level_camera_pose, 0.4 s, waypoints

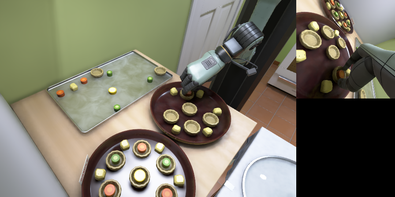R 191 463 513, -21 94 26, -83 -4 -55, 19, tips 19 26 149, 21 75 150, 8 53 80, -13 49 72. Base. Camera 511, 5 71 70, 100 -7 0
R548616378479594526417496445019t500500500i500500500m500500500r500500500 B500500500

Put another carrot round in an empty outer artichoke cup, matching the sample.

R547613378479594526417497444022t500501500i498508500m500497507r500499506
